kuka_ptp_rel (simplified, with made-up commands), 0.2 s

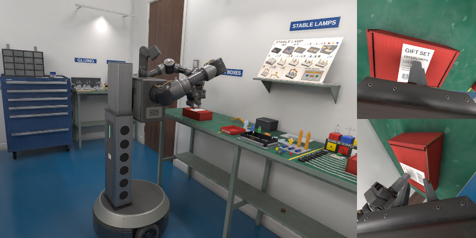R joints 122 17 -112 135 -53 -38 101, 504 -31 113, 66 43 -62, -68 -2 -74, 34. L joints 118 0 -119 74 -61 37 -9, 588 13 88, 0 -14 -99, 4 -99 14, 0. Torso joints 551. Base. Camera -676 -1403 418, 58 78 -23, 81 -58 7

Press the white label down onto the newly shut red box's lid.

R: PTP_REL {A1 1.87, A2 10.08, A3 0.42, A4 -0.18, A5 2.99, A6 8.76, A7 -8.59}
R: GRIP(59.6)
L: PTP_REL {A1 -0.37, A2 0.83, A3 0.98, A4 2.52, A5 0.12, A6 -1.65, A7 1.57}
SET_torso({t1 -1.5})
